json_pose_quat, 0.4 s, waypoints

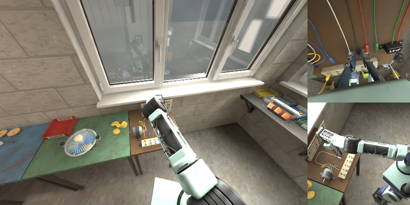R 512 181 788, -38 -18 -91, 44 -90 0, 20. Base. Camera 1 151 1582, 72 14 -68, 19 -98 0
{"arm": {"position": [0.512, 0.181, 0.788], "rotation": [0.047, 0.952, 0.220, -0.209], "gripper": 0.020}, "base": [0.000, 0.000, 0.000]}

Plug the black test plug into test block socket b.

{"arm": {"position": [0.515, 0.183, 0.785], "rotation": [0.047, 0.953, 0.219, -0.206]}}
